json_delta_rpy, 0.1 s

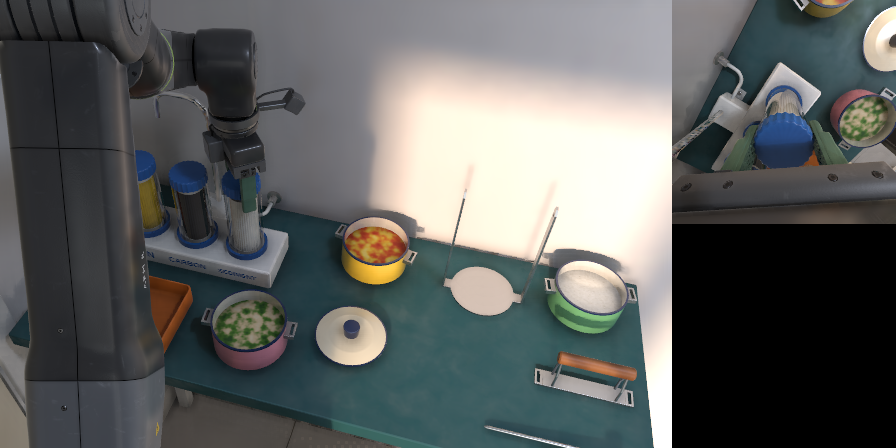R 587 60 963, 0 0 -100, -80 -60 0, 58. Camera -82 -210 1602, 70 13 -70, 21 -98 4

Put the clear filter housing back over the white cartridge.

{"arm": {"position": {"x": 0.1, "y": -0.6, "z": -0.2}, "rotation": {"roll": 0.0, "pitch": 0.0, "yaw": -12.7}, "grip": 0.43}}
